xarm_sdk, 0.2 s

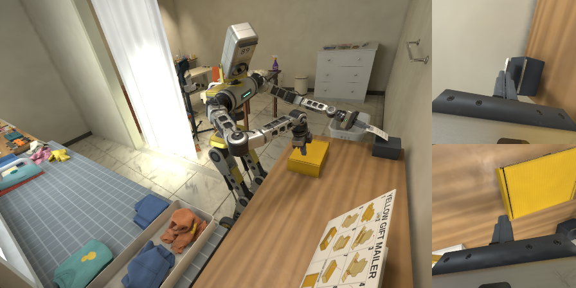R 467 -109 162, 13 21 -97, -1 98 21, 0. L 690 285 141, 93 -33 -19, -21 0 -98, 0. Base. Camera 677 -975 773, -56 64 -52, 80 58 -15
right.set_servo_cartesian([467.5, -109.4, 162.4, 168.0, 7.7, 179.1])
right.set_gripper_position(0)
left.set_servo_cartesian([689.5, 285.1, 141.5, -101.2, -3.9, -108.7])
left.set_gripper_position(1)
base.move(0.0, 0.0, 0.0)

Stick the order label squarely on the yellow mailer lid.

right.set_gripper_position(2)
left.set_servo_cartesian([680.8, 274.9, 143.5, -101.2, -3.9, -108.7])
left.set_gripper_position(0)
